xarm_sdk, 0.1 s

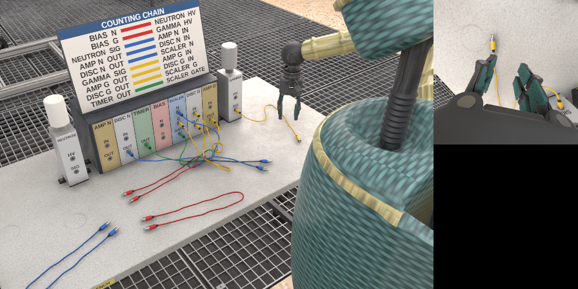R 640 -466 98, -4 6 -100, 76 65 1, 45. Camera -209 644 961, 61 -53 -59, -67 -74 -3
arm.set_servo_cartesian([639.7, -466.5, 98.3, 179.5, -4.1, 130.7])
arm.set_gripper_position(339)

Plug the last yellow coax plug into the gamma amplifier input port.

arm.set_servo_cartesian([620.6, -479.7, 85.1, 179.7, -4.1, 143.8])
